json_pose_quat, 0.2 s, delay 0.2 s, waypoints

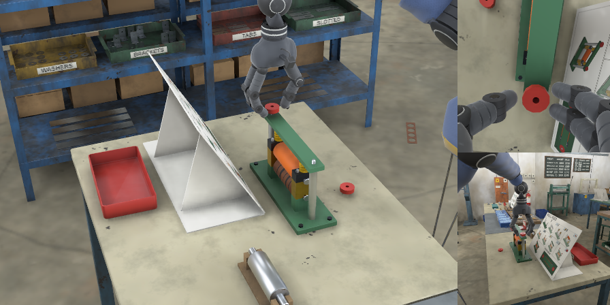R 620 -292 192, 1 -1 -100, 99 -11 1, 42, tips 0 -33 176, 15 32 178, -15 32 178. Base. Camera 1438 1013 1034, -39 -75 -54, -87 49 -3
{"arm": {"position": [0.620, -0.292, 0.192], "rotation": [0.005, 0.743, 0.669, 0.002], "gripper": 0.042, "thumb": [0.000, -0.033, 0.176], "index": [0.015, 0.032, 0.178], "middle": [-0.015, 0.032, 0.178]}, "base": [0.000, 0.000, 0.000]}

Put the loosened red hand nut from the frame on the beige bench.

{"arm": {"position": [0.620, -0.291, 0.192], "rotation": [0.005, 0.746, 0.666, 0.001], "gripper": 0.034, "thumb": [0.000, -0.027, 0.177], "index": [0.015, 0.025, 0.178], "middle": [-0.015, 0.024, 0.178]}, "base": [0.000, 0.000, -0.001]}
